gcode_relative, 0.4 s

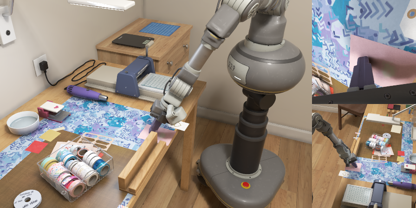R 596 113 15, 42 -19 -89, -81 36 -46, 0. Camera 939 1021 757, -31 -78 -54, -93 37 0

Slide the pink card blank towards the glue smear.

G91 G1 X-25.5 Y25.0 Z0.1 A0.3 B0.7 C-0.6 S0.0
